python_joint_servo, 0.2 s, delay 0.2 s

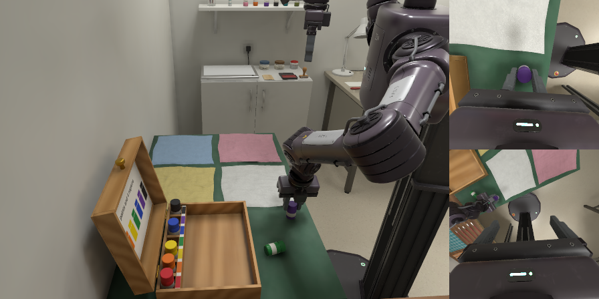R joints 162 20 -112 121 -53 60 -162, 308 -20 467, 0 0 -100, 0 -100 0, 110. L joints 63 69 -106 126 -44 -25 60, 296 186 46, 8 -25 -97, -95 -31 0, 31. Torso joints 809. Base. Camera 312 969 681, 22 -84 -50, -97 -25 1
right.servo_j([2.833, 0.341, -1.951, 2.105, -0.928, 1.046, -2.820])
right.gripper.move(0.110)
left.servo_j([1.091, 1.208, -1.855, 2.194, -0.760, -0.429, 1.040])
left.gripper.move(0.031)
torso.move(0.809)
base.move(0.000, 0.000, 0.000)

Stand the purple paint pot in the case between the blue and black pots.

left.servo_j([1.089, 1.215, -1.856, 2.199, -0.752, -0.436, 1.033])
left.gripper.move(0.026)
